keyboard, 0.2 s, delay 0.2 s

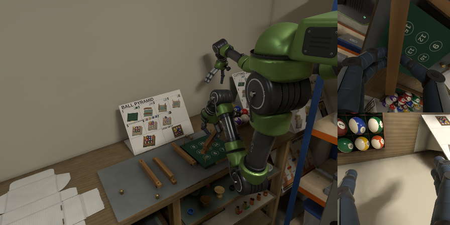R 277 453 1401, -35 94 -1, -77 -30 -56, 126, tips 0 -75 146, 12 74 147, -12 74 147. L 177 580 923, 16 98 8, -80 8 60, 15, tips 0 16 145, 12 -16 146, -12 -16 146. Base. Camera 741, -3 43 90, 100 8 0

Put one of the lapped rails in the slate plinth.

L> d9 f26 k1 e5 j2 x14
